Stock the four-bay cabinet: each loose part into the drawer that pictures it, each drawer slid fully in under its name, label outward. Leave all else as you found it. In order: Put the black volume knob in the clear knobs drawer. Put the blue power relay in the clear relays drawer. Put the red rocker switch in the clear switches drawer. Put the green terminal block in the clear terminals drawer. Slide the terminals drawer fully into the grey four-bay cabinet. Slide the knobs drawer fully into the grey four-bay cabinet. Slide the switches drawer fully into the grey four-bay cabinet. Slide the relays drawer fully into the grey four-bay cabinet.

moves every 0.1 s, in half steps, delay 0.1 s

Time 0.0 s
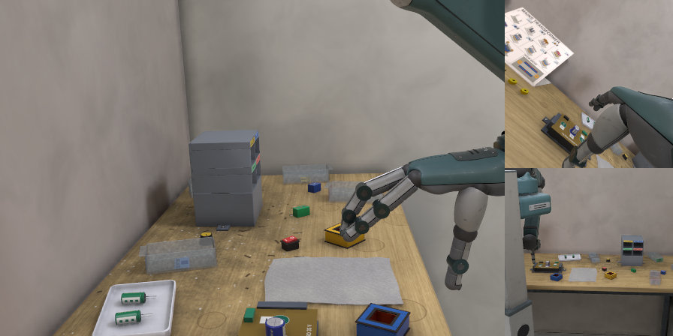C514 R534555380452588501413453510096t515488623i521606624m504606625e522459385

hold
Rm500498500
Ri498500500m500481499
Ri496500500m500456485
Ri495500500m501445462
Rm502458456
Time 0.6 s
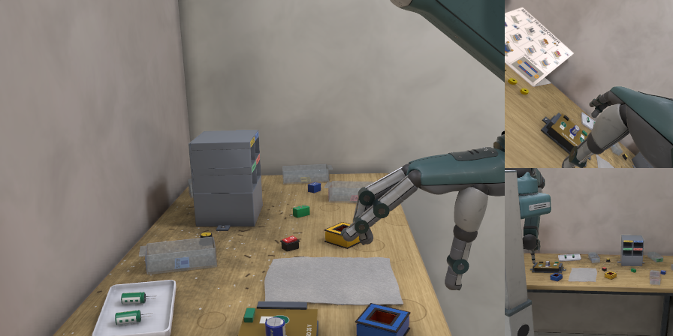C514 R534555380452588501413453511081t515488623i518606624m504562610e522459385

Ri498500500m502481468
Rm501495486
Rm501499493
Rm500500495
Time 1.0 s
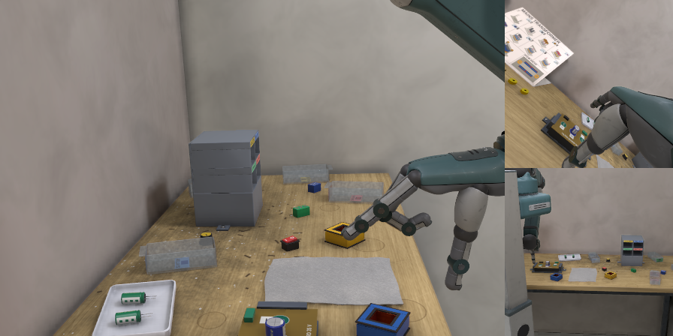C514 R534555380452588501413453511071t515488623i516605624m506543577e522459385

Rm500500497 B502500497
B506500488
B512500475
B518499462
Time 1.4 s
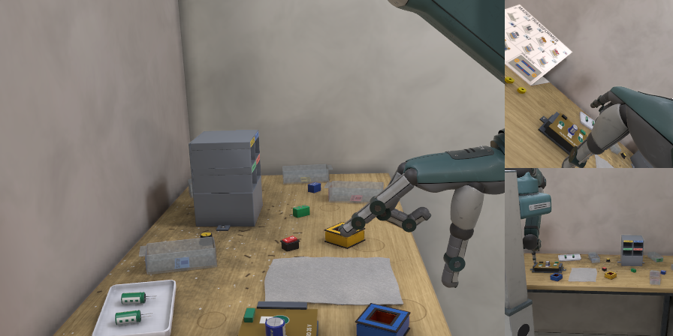C514 R533555385452588503413453514072t515488623i516605624m506543574e521459390

R498500504 B524499451
B529499443
B532498436
B535498429
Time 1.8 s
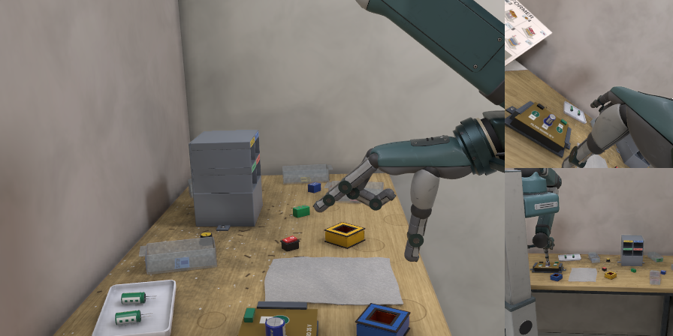C514 R528555407454588511417453528072t515488623i516605624m506543574e518459415

B537497425
B538497424
B538497424
B537497428
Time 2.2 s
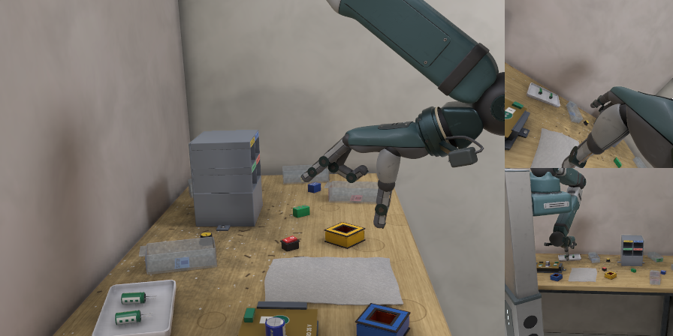C514 R528555439457588521425453547072t515488623i516605624m506543574e520459448

R502500500 B535498431
B532498438
B528498444
B523499453
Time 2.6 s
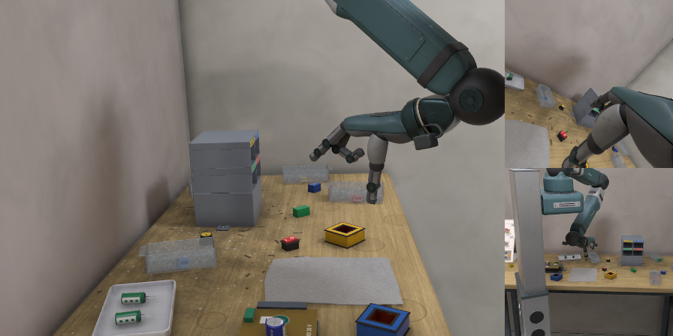C514 R534555465462588529436453560072t515488623i516605624m506543574e527459476

B517499466
B511499477
B506499488
R500500498 B503499500
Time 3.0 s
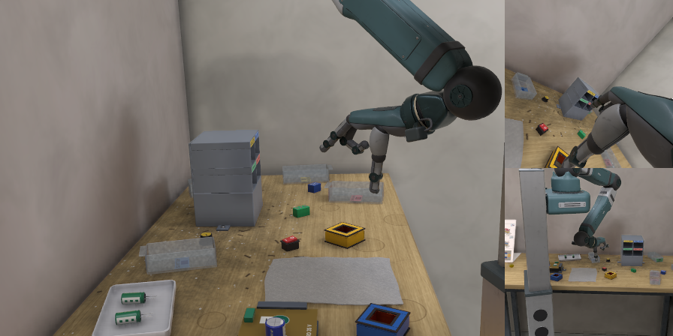C514 R537555475465588532441453565072t515488623i516605624m506543574e531459486

B503499510
B505499521
B508500531
R498500500 B511500541
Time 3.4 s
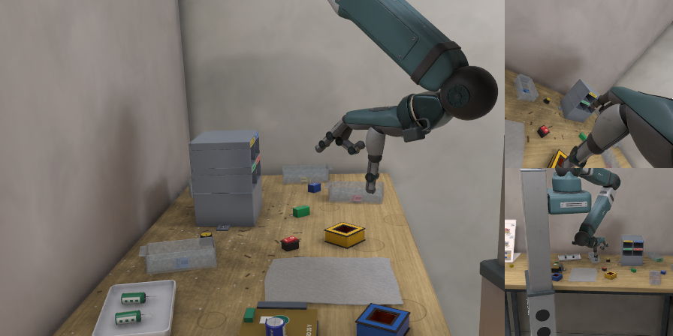C514 R533555474463588530437453562072t515488623i516605624m506543574e527459485

B514500550
B516500558
B518500566
B520501572
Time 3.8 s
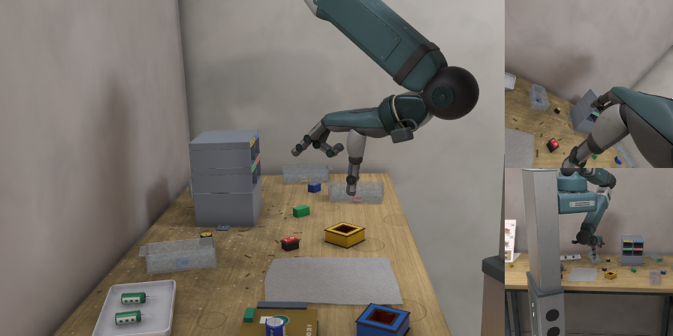C514 R523555470458588523428453551072t515488623i516605624m506543574e515459480

B521501578
B522501581
B522501584
B523502586
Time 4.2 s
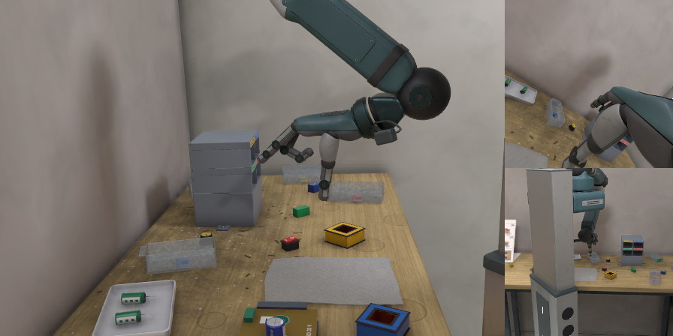C514 R509555461454588513418453533072t515488623i516605624m506543574e499459469

B523502586
R500500498 B523502584
B522502580
R500500500500500500500 B520502576
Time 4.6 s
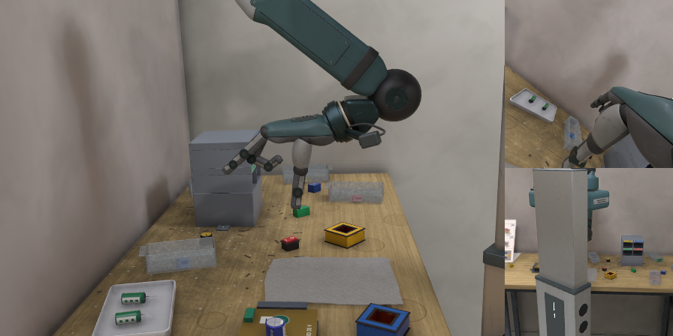C514 R497555449453588501413453512072t515488623i516605624m506543574e485459454

B519502570
B517501563
B515501554
B513501546
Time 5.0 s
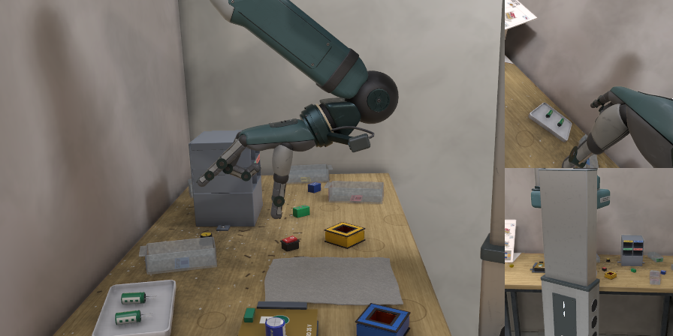C514 R490555438453588492412453495072t515488623i516605624m506543574e478459441

R502498500 B511501537
B508501527
B505501517
R500500502
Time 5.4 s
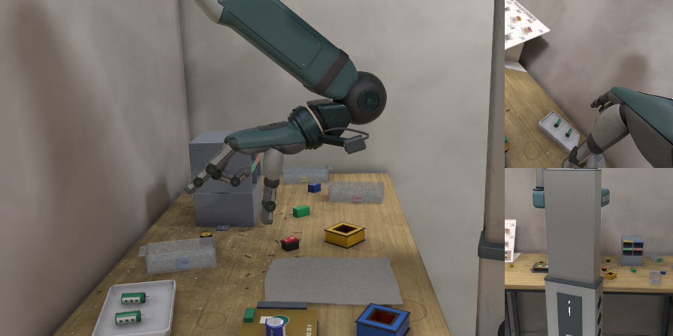C514 R488555432454588488413453487072t515488623i516605624m506543574e475459434

hold
hold
hold
hold
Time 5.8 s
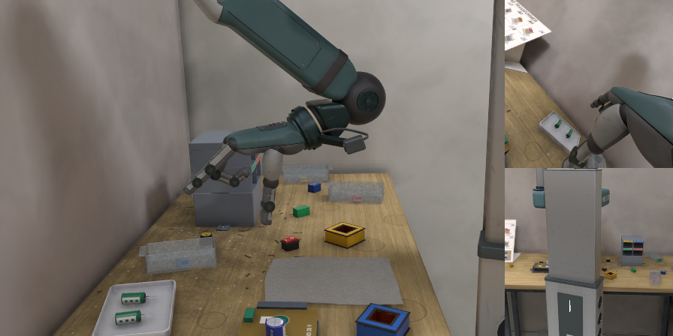C514 R488555432454588488413453487072t515488623i516605624m506543574e475459434

R497504508502502498500t500504501i499496501 B500500500
R494508521506506495500t500512501i499489501
R489514539509512493500t500511501i500489501
R483522558513518489500t500513500i500487500
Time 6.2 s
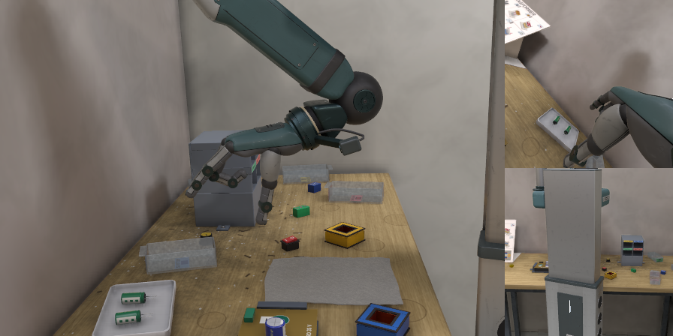C514 R486557437456590494411456490057t515498624i515595625m506543574e474458439

R479530576517522484500t500512500i500487500
R476534589518522482500t500513500i500487500
R472534593518522480500t500513500i500487500
R472536595516520476500t500505500i500496500
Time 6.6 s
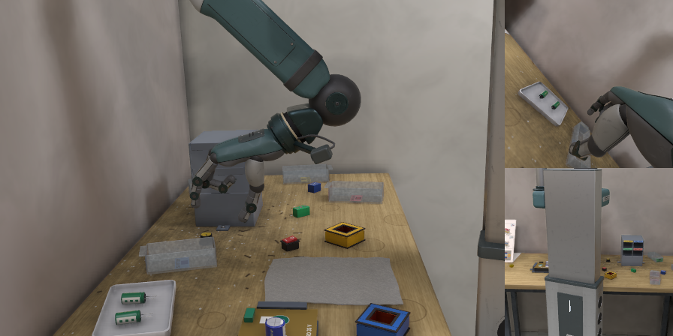C514 R482565455468594512405468500034t515512624i515580625m506543574e473453459

R473536597514520477500t500514499i501487499m500500497
R473534599512516477500t500502500i500498500m500500499
R473534597510514475500t500502500m500500501
R473534597508512475500m500500502
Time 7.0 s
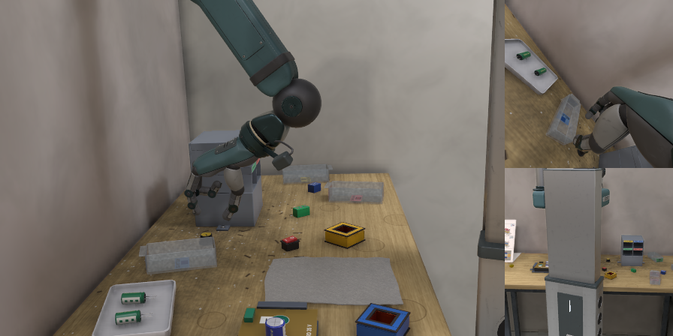C514 R476573476488597523402485510025t515519624i515574625m506543573e476445477

R476532589506508477500m500500501
R481528576504504482500
R485518554503502488500
R491510533501502492500
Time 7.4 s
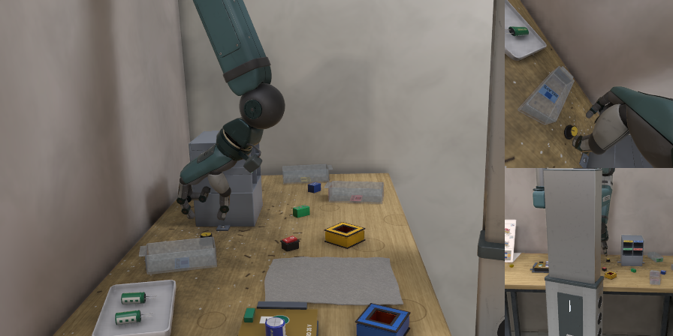C514 R472579492502596526401498514026t515518624i515575625m506543574e480442488

R497504516
hold
hold
hold
R500508500
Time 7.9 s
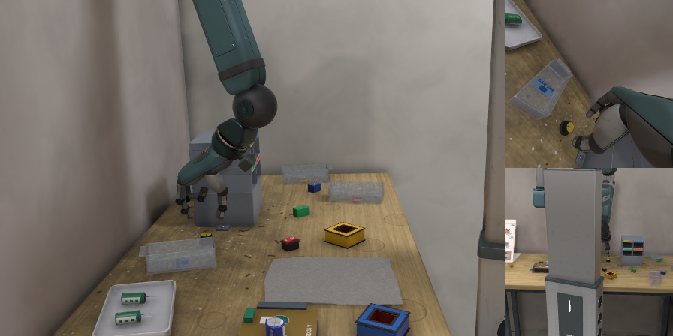C514 R472579494504596527401500514026t515518624i515575625m506543574e481442489

R502518500
R502526498
R502530498
R500532498
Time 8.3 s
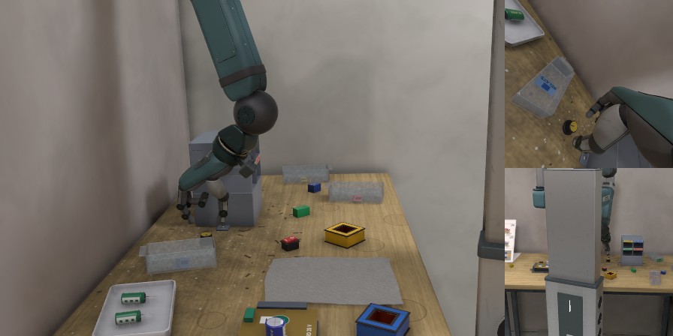C514 R472584494504596527401500514026t515518624i515575625m506543574e481447489

R500532500t500505500i500495500
R500526500
R500518500t500505500
R500510500t500504500i500495500
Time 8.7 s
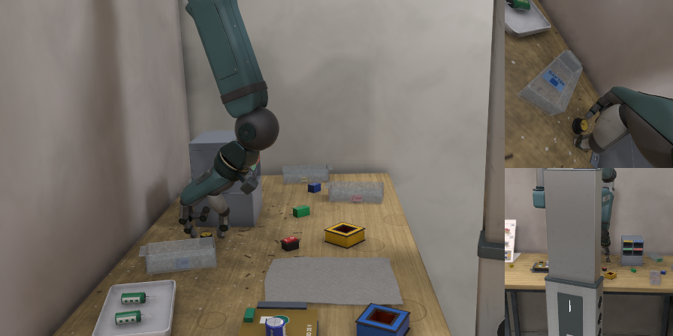C514 R472590494504596527401500514020t515522624i515571625m506543574e482452489

R500502500t500504500
R500490500t500504500i500495500
R502478500t500504500i500495500
R505466506502500500500t500504500i500495500
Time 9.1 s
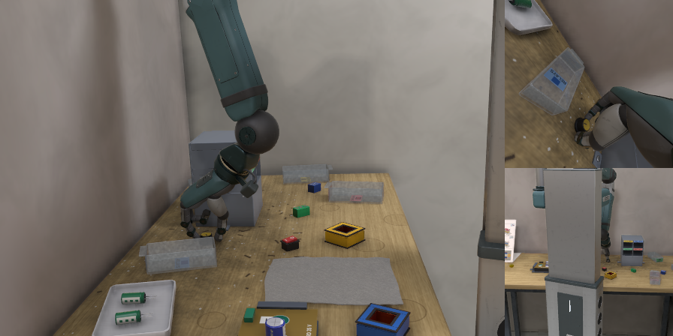C514 R472589494504596527401500514013t516526624i515567625m506543574e482451489

R509458515502502498500t499504500i500495500
R517464531502506496500t499504500i500495500
R524474540504508496500t499504500i500495500
R519482536504506496500t500505500i500495500
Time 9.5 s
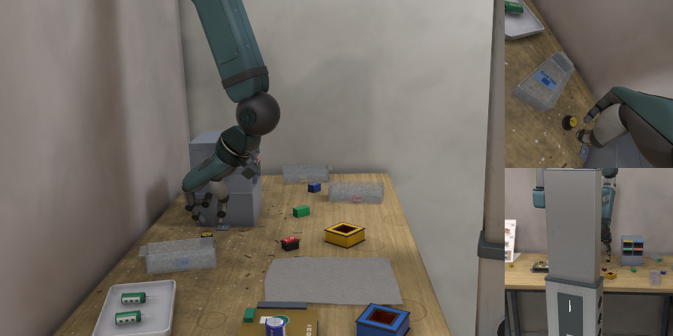C514 R475582498506596528401501517006t515531624i516561626m506543574e484443494

R514490525t500505500i500495500
R507496511t501505500i501494500
R502498504t500505500i501494500
R500500502500500500500t500505500
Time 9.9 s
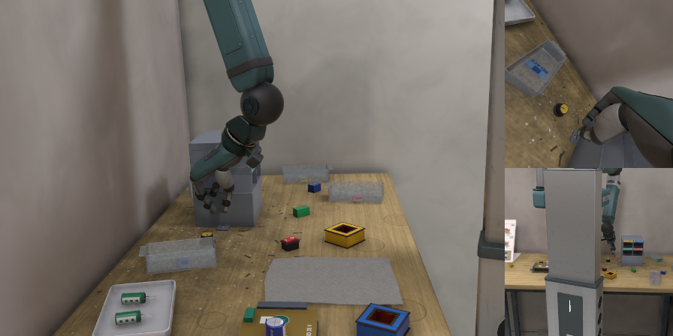C514 R477580502508595529402503519000t515537625i516555626m506543574e485441496

Rt500505500
R500500500t500496500i499504500
R495500492t500483500i498518501
R490500483498498502500t500480500i499522500
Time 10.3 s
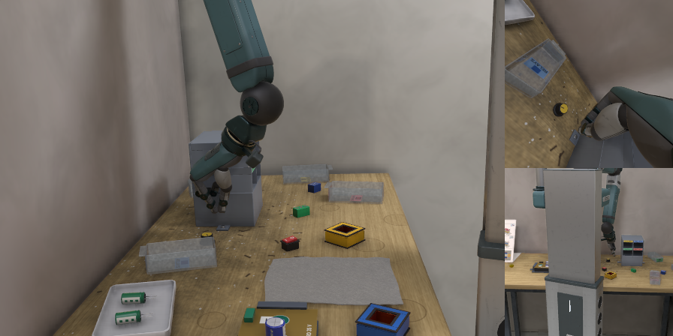C514 R477580503508595529402503519000t515538625i516554626m506543574e485441496

R483500469498496504500t500483499i499518499
R480500462496494504500
R483500465496494502500
R486500477498496502500t500499500
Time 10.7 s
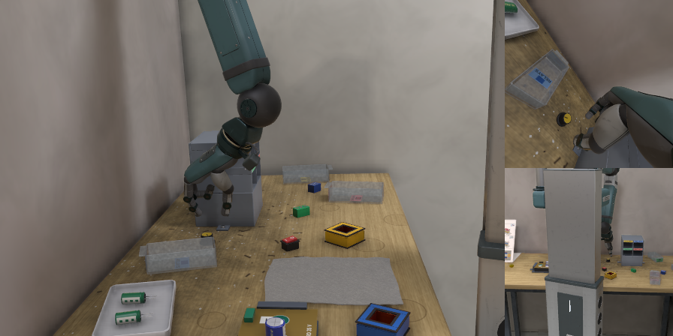C514 R474580496505596527401501516025t515519624i515574625m506543574e482442490

R493500489
R498500496
hold
hold
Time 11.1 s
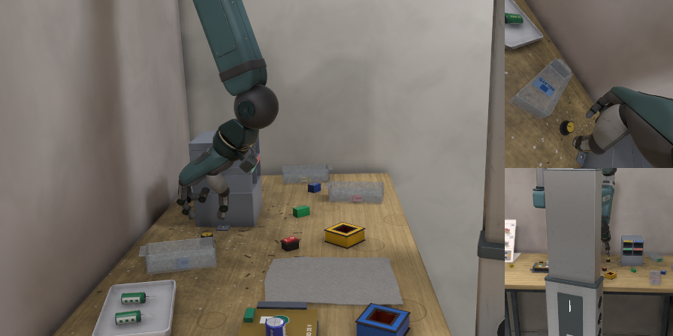C514 R472580494504596527401500514026t515518624i515575625m506543574e481442489

R500506498
R500516498
R500526498
R500530498
R500532500
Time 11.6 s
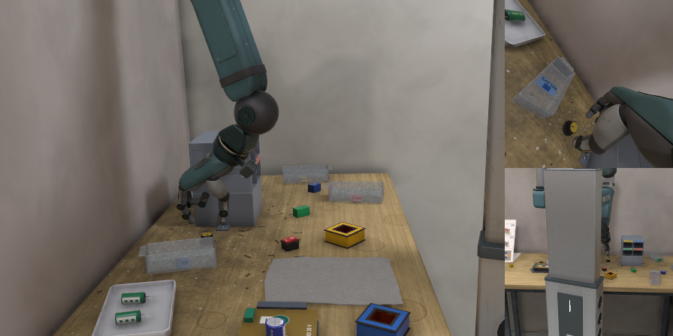C514 R472584494504596527401500514026t515518624i515575625m506543574e481447489

R500532500t500505500i500495500
R500526500500500500500
R500518498t500505500
R500508498t500504500i500495500
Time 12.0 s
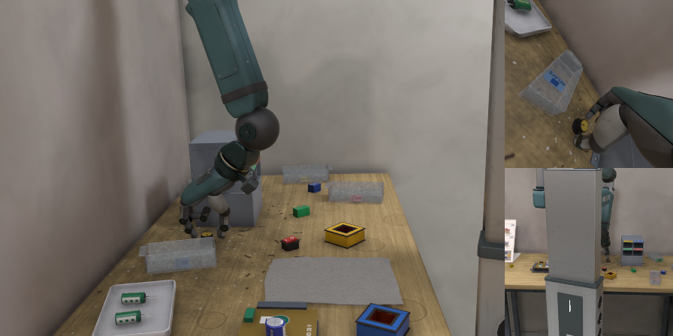C514 R472590494504596527401500514020t515522624i515571625m506543574e482452488

Rt500504500
R500490500t500504500i500495500
R502480502t500504500i500495500
R505466508t500504500i500495500
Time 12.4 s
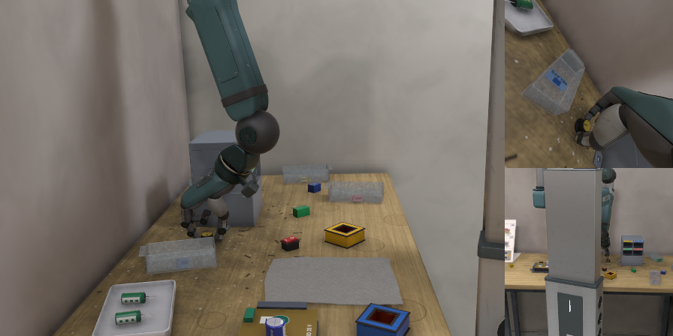C514 R472589493504596527401500514013t515527624i515566625m506543574e482451489

R510458517502502498500t500504500i500495500
R517462531504504496500t500504500i501495500
R524472540504508496500t500504500i501495500
R521484534t500504500i501495500
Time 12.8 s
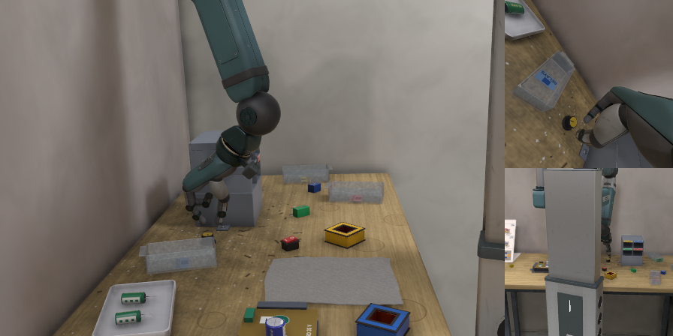C514 R475581498506596528401501516005t516531624i516560626m506543574e484443494

R514490523502504498500t499504500i500495500
R507496513t499504500i500495500
Rt499504500i500495500
Rt500505500i500495500
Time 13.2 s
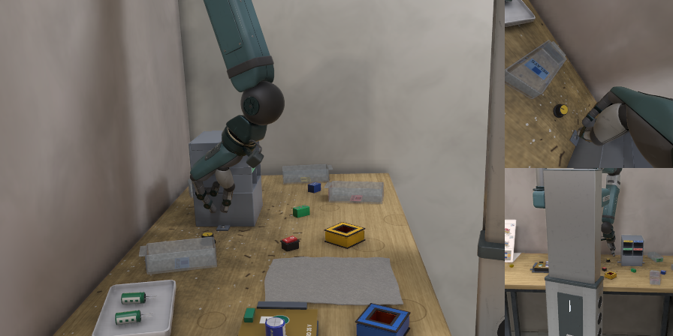C514 R477579502508595529402502519000t515536624i516555626m506543574e485441496

Rt500505500
R500500498t500496500i499504500
R495500492t500483500i498522501
R490500483498496502500t500481500
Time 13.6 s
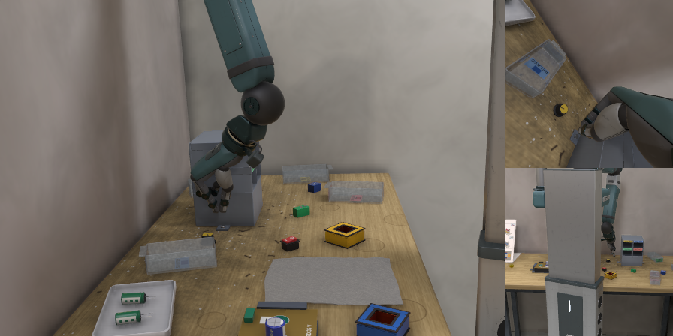C514 R477580502508595529402502519000t515537625i516552626m506543574e485441496

R483500471498494502500t500484500i499520500
R479500464496494504500i500509498
R481498466496494504500
R488498475
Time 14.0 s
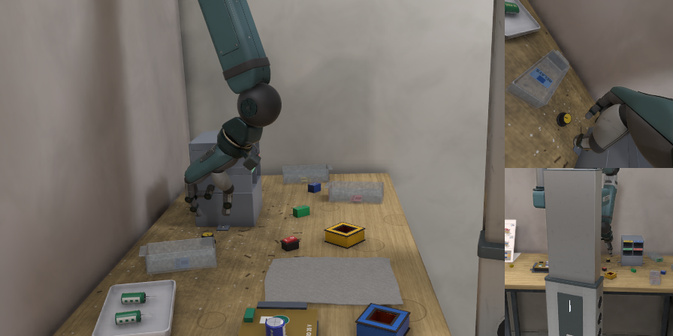C514 R474580496505596527401501515025t515519625i515575626m506543574e482442490

R493500487
hold
R498500498500500500500
R500500500
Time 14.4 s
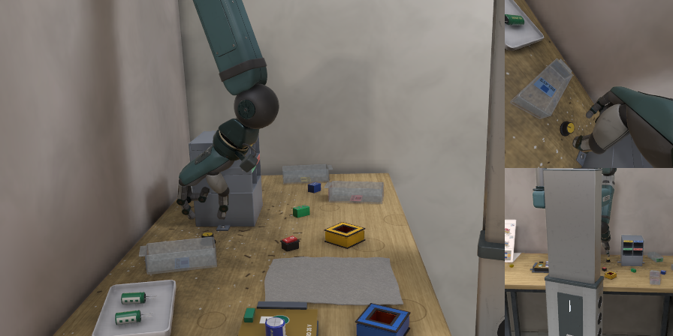C514 R472579493504596527401500514026t515518625i515575625m506543574e481442489

R500500500
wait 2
R500506500
R500516500
R502526500
R502532500
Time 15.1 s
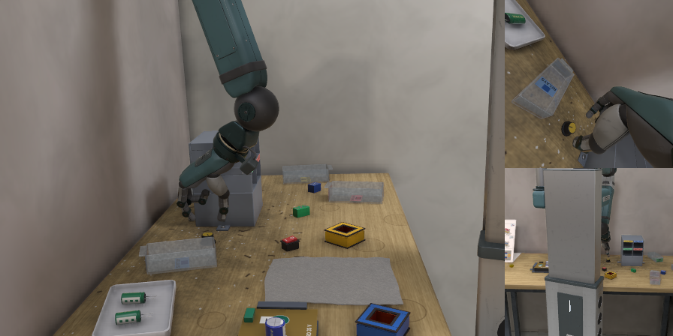C514 R472582494504596527401500514026t515518625i515575625m506543574e481445489

R502534500
R500530500t501507499i500496500
R500524500
R500518500t500506500i500496500
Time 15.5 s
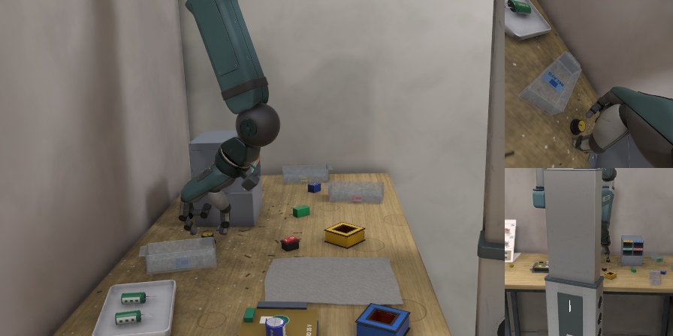C514 R473589493504596527401500514022t515521624i515573625m506543574e482452489

R500510500t500503500i500496500
R500502500t500503500i500496500
R500490500t500504500i500496500
R500480502i500496500
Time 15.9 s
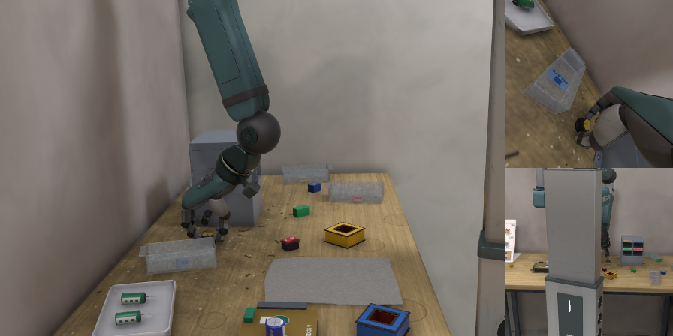C514 R473590494504596527401500514015t515526624i515569625m506543574e482452489

R505466508500502500500t500503500i500496500
R509458515502504498500t500504500i500496500
R517462529502504496500i500496500
R524472540504506496500t500504500i500496500
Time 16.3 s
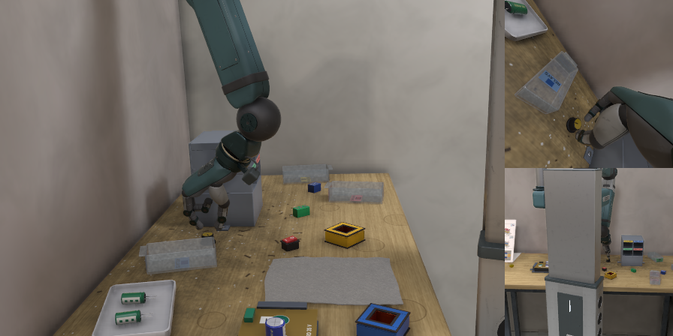C514 R474583496505596527401501515009t515530624i515564625m506543574e483444492

R521484536504506496500t499504500i500495500
R514490525502504498500i500495500
Rt500504500i501495500
R502500504t500504500i500495500
